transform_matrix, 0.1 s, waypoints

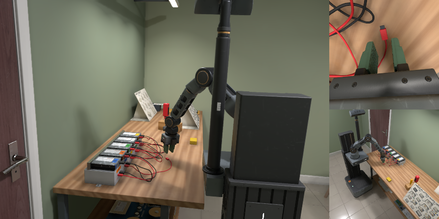R 360 385 64, 13 10 -99, 60 -80 0, 28. Base. Camera -1046 283 598, 98 9 -20, 10 -99 3
matrix: 0.792 0.596 0.133 0.360 0.587 -0.803 0.105 0.385 0.169 -0.005 -0.986 0.064; gripper: 0.028
base: 0.000 0.000 0.000

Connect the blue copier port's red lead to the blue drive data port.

matrix: 0.792 0.595 0.138 0.361 0.586 -0.804 0.104 0.384 0.173 -0.001 -0.985 0.053
